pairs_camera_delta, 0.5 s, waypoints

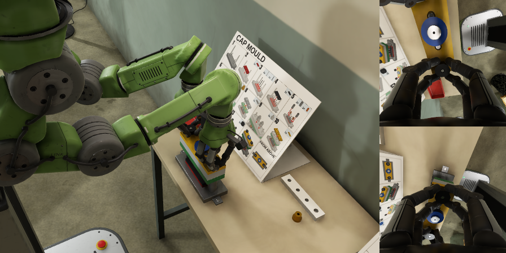R 67 92 1043, -3 73 69, -71 47 -52, 6, tips 19 -11 145, 18 11 146, -18 10 145, -18 -10 145. L 3 5 1132, -2 73 68, -97 15 -20, 8, tips 19 11 147, 18 -13 147, -18 -13 146, -18 12 147. Base. Camera 920, 2 -73 -68

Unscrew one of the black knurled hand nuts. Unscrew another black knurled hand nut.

R: position x=+0 y=-1 z=+0 rotation rx=-0.8 ry=+22.6 rz=+21.0 grip=+10 thumb thumb_x=+0 thumb_y=-6 thumb_z=+0 index index_x=+0 index_y=+5 index_z=+0 middle middle_x=+0 middle_y=+5 middle_z=+0 ring ring_x=+0 ring_y=-6 ring_z=+0 | L: position x=+0 y=-1 z=+0 rotation rx=-0.6 ry=+22.5 rz=+21.3 grip=+13 thumb thumb_x=+0 thumb_y=+8 thumb_z=+0 index index_x=+0 index_y=-8 index_z=+0 middle middle_x=+0 middle_y=-8 middle_z=+0 ring ring_x=+0 ring_y=+8 ring_z=-1 | base forward=+0 left=+0 turn_left=+0.0
